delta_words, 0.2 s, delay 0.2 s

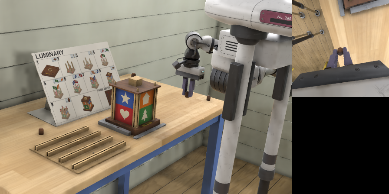R 214 543 1627, 0 100 1, -80 -1 61, 18. Base. Camera 1509, 2 33 94, 100 -7 0

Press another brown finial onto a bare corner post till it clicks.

R left 58 up 49 near 67 tipaway 0 close 18 B500500500
